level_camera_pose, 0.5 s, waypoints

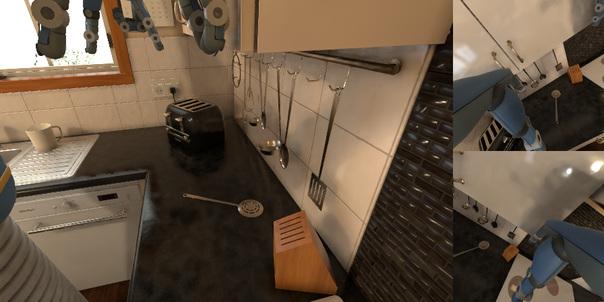R -116 8 313, 0 100 0, 98 0 22, 154, tips 26 -17 196, 37 167 199, 7 168 200, -22 168 194. L -288 39 710, 0 100 0, -98 0 -22, 110, tips 27 18 196, 27 -167 197, 11 -70 120, -18 -64 107. Camera 611, -1 48 87, 100 2 0
R471502328500600500598500522154t500500500i500500500m500500500r500500500 L428510428500600500402500478110t500500500i500500500m500500500r500500500

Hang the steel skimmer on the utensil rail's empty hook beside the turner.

R471518328 L428526427500600500402500478110r500500501
